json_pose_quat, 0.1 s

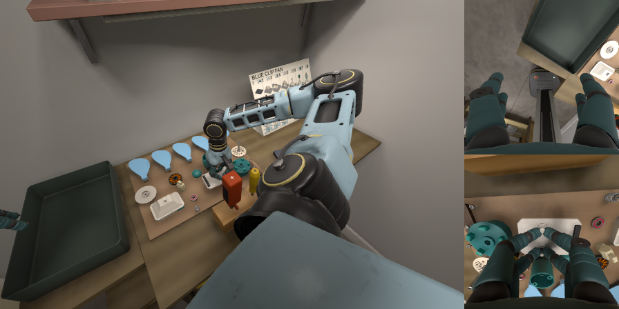R 335 -434 870, 0 0 -100, 52 85 0, 1, tips 18 -7 131, 19 10 131, -19 9 131, -19 -8 130. L 510 47 1081, 0 0 -100, 0 -100 0, 112, tips 19 66 131, 19 -66 131, -19 -66 131, -19 66 131. Base. Head -62 45. Camera 92 -74 1399, 33 -62 -71, -88 -47 0
{"right": {"position": [0.335, -0.434, 0.870], "rotation": [0.001, 0.270, 0.963, 0.000], "gripper": 0.001, "thumb": [0.018, -0.007, 0.131], "index": [0.019, 0.010, 0.131], "middle": [-0.019, 0.009, 0.131], "ring": [-0.019, -0.008, 0.130]}, "left": {"position": [0.510, 0.047, 1.081], "rotation": [0.001, -1.000, 0.000, 0.001], "gripper": 0.112, "thumb": [0.019, 0.066, 0.131], "index": [0.019, -0.066, 0.131], "middle": [-0.019, -0.066, 0.131], "ring": [-0.019, 0.066, 0.131]}, "base": [0.000, 0.000, 0.000], "head": [-1.081, 0.784]}

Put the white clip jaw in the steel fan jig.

{"right": {"position": [0.302, -0.471, 0.901], "rotation": [0.000, 0.285, 0.958, 0.000], "gripper": 0.000, "thumb": [0.018, 0.004, 0.125], "index": [0.019, -0.008, 0.122], "middle": [-0.019, -0.008, 0.121], "ring": [-0.019, 0.008, 0.122]}, "left": {"rotation": [0.001, -1.000, 0.000, 0.000]}}
